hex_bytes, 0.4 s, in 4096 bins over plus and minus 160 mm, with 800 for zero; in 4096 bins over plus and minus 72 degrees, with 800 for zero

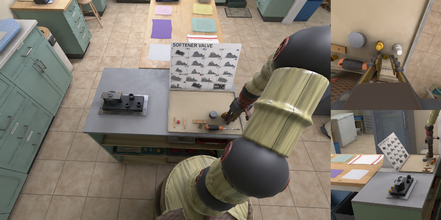R 382 826 432, 0 100 0, 98 0 22, 28. Camera 862, 0 86 52, 100 0 0

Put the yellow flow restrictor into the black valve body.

7FE7FF84D800800800CA6
